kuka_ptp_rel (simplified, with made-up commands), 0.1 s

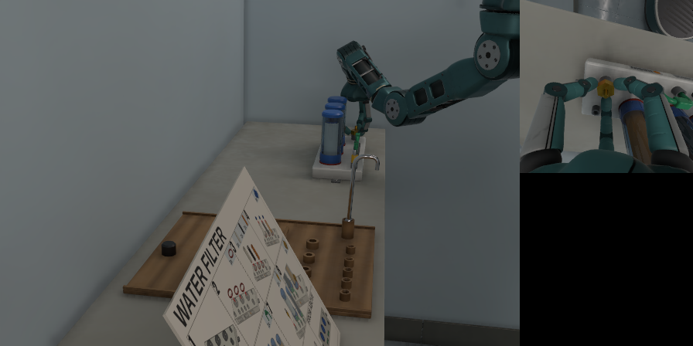R joints 37 54 66 -33 -95 -133, 504 -394 60, -1 0 -100, 8 100 0, 28, tips 0 -24 152, 19 11 152, -19 11 152. Torso joints 550. Base. Camera -17 1489 554, 38 -87 -31, -91 -41 1

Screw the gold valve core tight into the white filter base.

PTP_REL {A1 0.50, A2 -0.85, A3 1.80, A4 2.89, A5 1.32, A6 -4.41}
GRIP(12.0)
SET_thumb({thumb_x 0.0, thumb_y 4.1, thumb_z -1.6})
SET_index({index_x -4.6, index_y -2.8, index_z -1.9})
SET_middle({middle_x 4.4, middle_y -2.5, middle_z -1.7})
